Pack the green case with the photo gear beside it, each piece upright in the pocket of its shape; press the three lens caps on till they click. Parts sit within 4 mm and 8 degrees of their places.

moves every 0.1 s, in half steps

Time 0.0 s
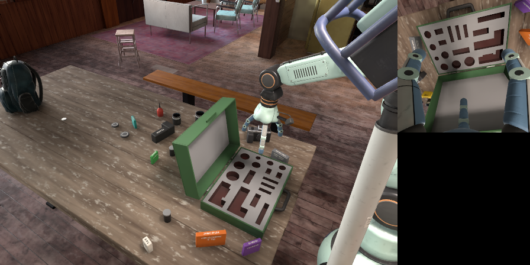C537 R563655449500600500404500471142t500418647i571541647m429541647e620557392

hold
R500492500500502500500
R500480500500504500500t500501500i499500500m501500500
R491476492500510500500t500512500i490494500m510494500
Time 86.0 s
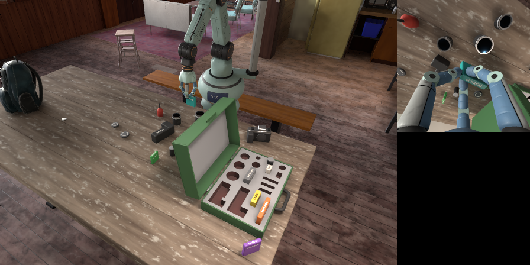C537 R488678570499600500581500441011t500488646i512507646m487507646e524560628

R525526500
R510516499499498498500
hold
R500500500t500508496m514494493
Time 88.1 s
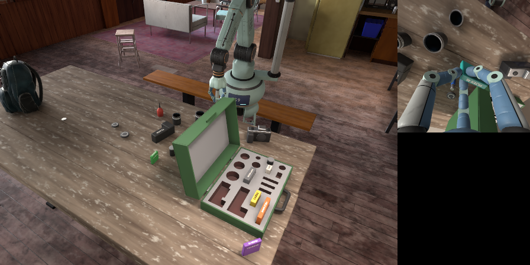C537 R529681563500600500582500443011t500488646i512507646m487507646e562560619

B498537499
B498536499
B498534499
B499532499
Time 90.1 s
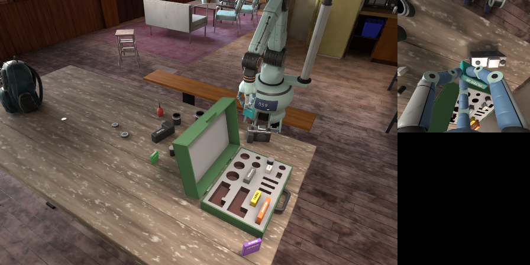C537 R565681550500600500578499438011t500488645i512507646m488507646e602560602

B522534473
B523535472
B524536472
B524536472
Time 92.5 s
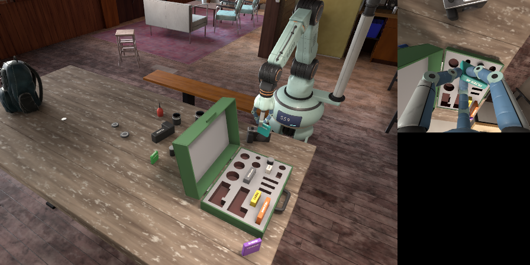C537 R575675502500600501570500428011t500488645i512507646m488507646e621566555

R498528380498486501500
R496534381497486499500
R496540383497486499500
R496546383498486501500
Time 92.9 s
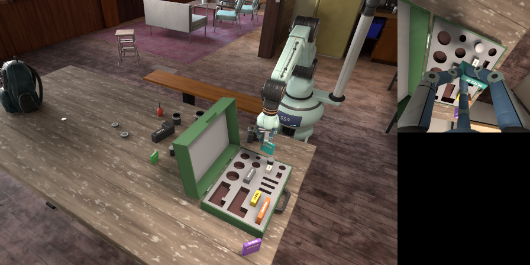C537 R574682472501600501578500437011t500488645i512507646m488507646e615580538

R496552389498486501500
R496556396498486501500
R497554417498488501500
R498552437498492501500
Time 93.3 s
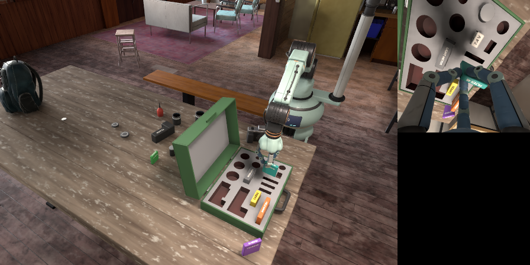C537 R574692452501600502583501444011t500488645i512507646m488507646e612602522

R497544467496494501500
R498538488
R497522499
hold
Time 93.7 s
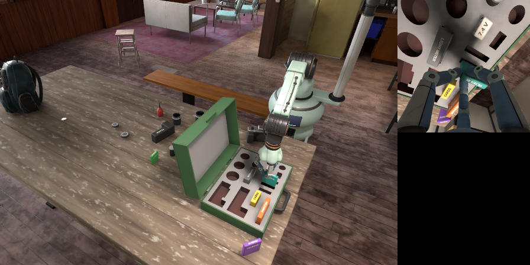C537 R573701446500600501585500447011t500488645i512507646m488507646e611610519

hold
hold
hold
R501504502499500498500
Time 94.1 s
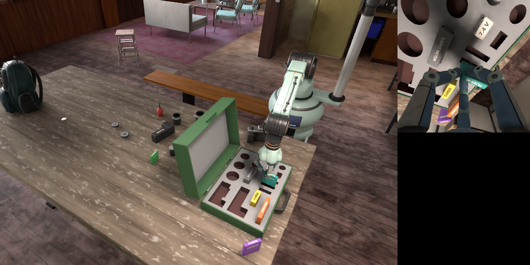C537 R573701446500600500585500447011t500488645i512507646m488507646e611609519

R499508503
R498508501497500497500
R498508501
R498510501
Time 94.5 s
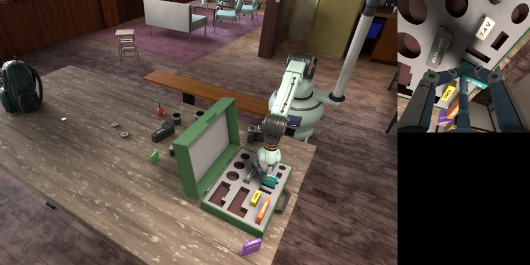C537 R573703447502600499585498447011t500488645i512507646m488507646e610609519

R500512500
R502510499t500506498m516495491
R502510499
R500512500
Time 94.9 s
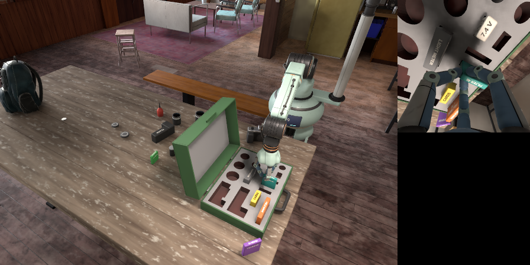C537 R573706446502600499585498447011t500488646i512507646m488507646e610611519

R500512500
R500512500
R500510500
R500510500
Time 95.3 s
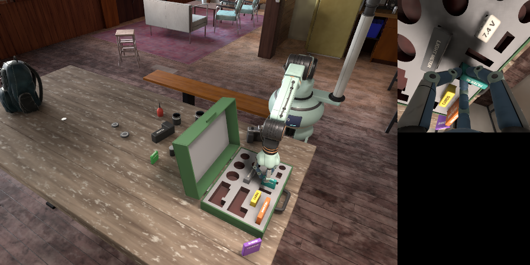C537 R573708446502600499585498447011t500488646i512507646m488507646e610612518

R500510500
R500512500
R500512500
R500512500
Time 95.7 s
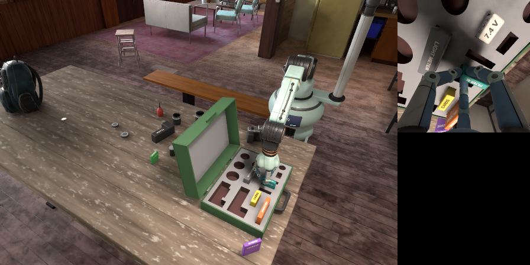C537 R573711446502600499585498447011t500488646i512507646m488507646e609613518

R500510500
R500510500
R500510500
hold
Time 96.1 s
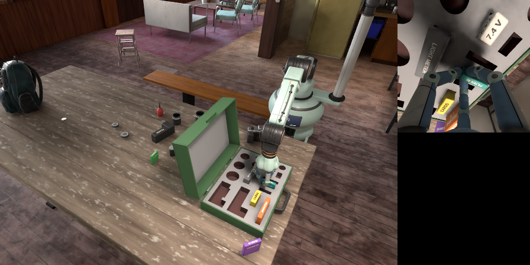C537 R573713447502600499585498447011t500488646i512507646m488507646e609615517

R500502500
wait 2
Rt500503498i492497496m508497496
Rt500499500i499500500m501500500
Rt500498500i502501500m498501500
Rt500496500i503502500m497502500
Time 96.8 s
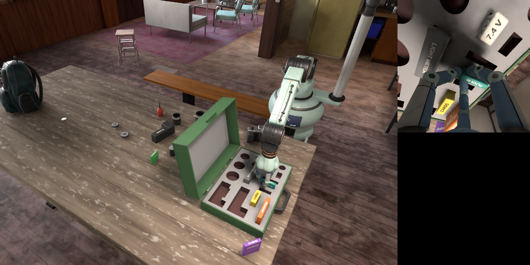C537 R573713446502600499585498447014t500487646i514508646m486508646e609615517

hold
hold
Rt500498500
hold
R500488500t500498500
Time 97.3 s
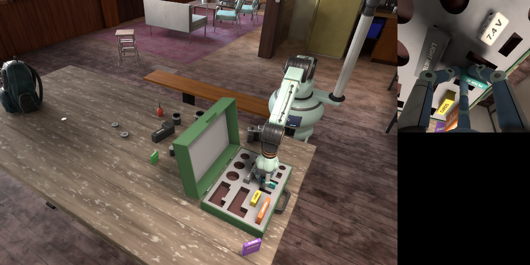C537 R573713447502600499585498447020t500483646i516509646m484510646e609615517

R500470500500504500500t500498501
R500454506500510500500
R501452515500516500500m499500501
R502452537502524499500t500491500i508505500m492504500
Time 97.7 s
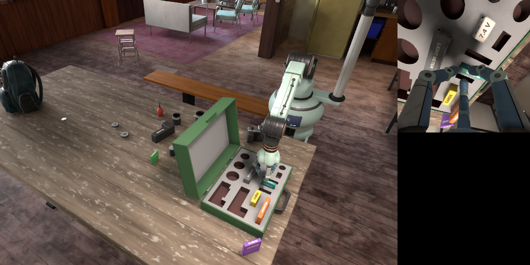C537 R573705448502600499581498441022t500481647i516509646m484510646e610608520

R507460570504532499500m492504500
R509464594504536499500
R511470608504538501500t500498500
R512474610504538501500
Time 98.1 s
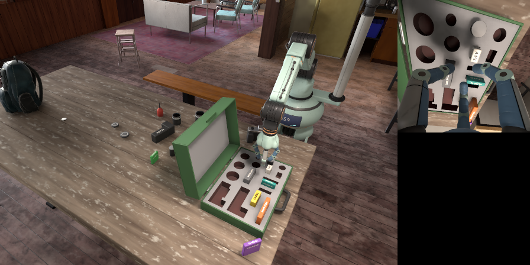C537 R575697466501600500563499423039t500472647i524514646m476513646e612589531

R512476610504538501500
R510478611506538500500
R506480612506538500500
R502480613504538501500
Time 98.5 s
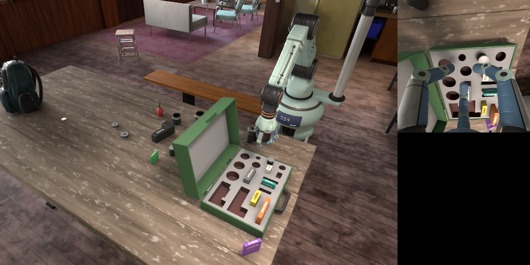C537 R577692491501600502538502408040t500472647i524514646m476514646e616574545

R494482612504538501500
R482484608506540500500
R470488605507540502500
R457492599505540503500
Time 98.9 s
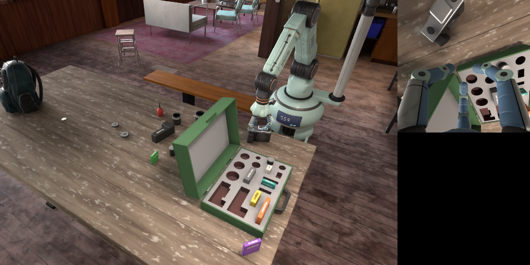C537 R574688514501600504510504401040t500472647i524514646m476514646e618566557

R444494595503542503500
R428498586503540503500
R413502574503538503500
R403506562503536501500
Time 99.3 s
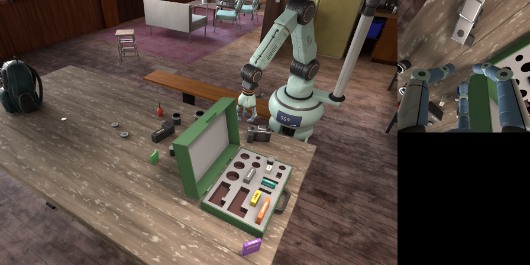C537 R559688533501600505479505402040t500472647i524514646m476514646e613565563

R398508554503534501500
R395512544501536504500
R395514538502540506500
R394516530499544504500
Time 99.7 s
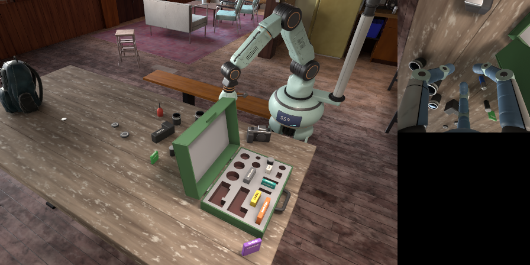C537 R540690543501600506457506410040t500472647i524514646m476514646e599573565

R397520520499548504500
R399524509497554505500
R404526499497558505500
R410528488497562505500
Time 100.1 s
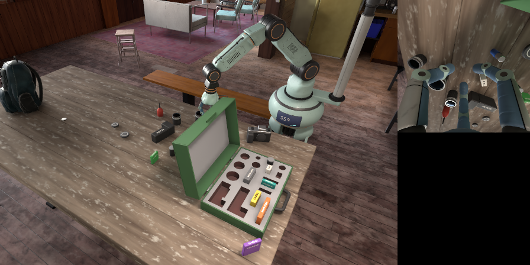C537 R515695546501600505422504438040t500472647i524514646m476514646e585586565

R416530476496564506500
R420532470495566504500
R423534467495566504500
R431536471495560504500
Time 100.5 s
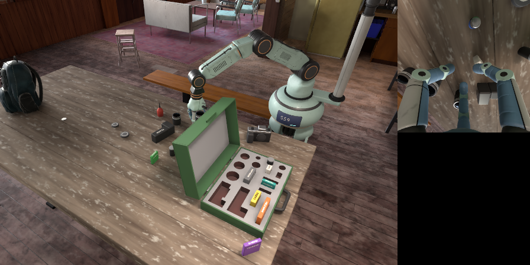C537 R499700542501600502403501476040t500472647i524514646m476514646e573604563

R445534476496550501500
R463534483496536501500
R482534491499522503500
R495528497
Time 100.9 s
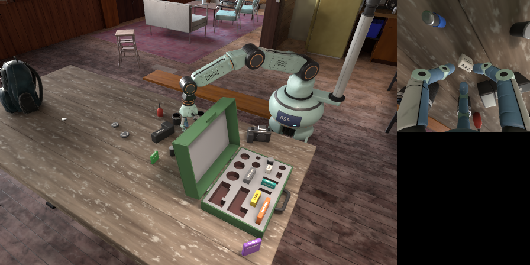C537 R489709537501600500401501510040t500472647i524514646m476514646e567618563

hold
R500502500498500501500
hold
R500500500
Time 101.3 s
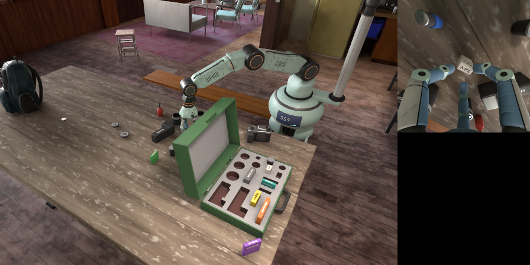C537 R489711537500600500401500512040t500472647i524514646m476514646e567619563

R501506497
R501514496502502499500
R501522496
R501524497
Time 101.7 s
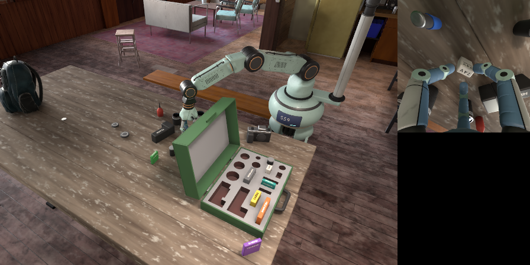C537 R489713537500600500401500512040t500472647i524514646m476514646e567621562

R500520500
R500516500
R500510500
hold
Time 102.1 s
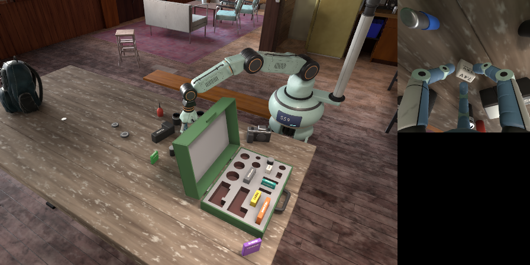C537 R489717537500600500401500512040t500472647i524514646m476514646e566623562

hold
Rt500505500i496498500m504498500
hold
Rt500505500
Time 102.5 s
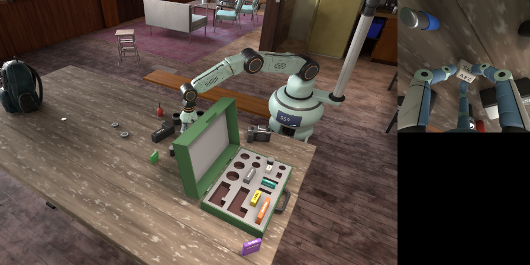C537 R489717537500600500401500512032t500476647i521512646m479512646e566623562

Rt500505500i496498500m504498500
Rt500505500i497498500m504498500
Rt500505500i497498500m504498500
Rt500505500i496497500m504498500
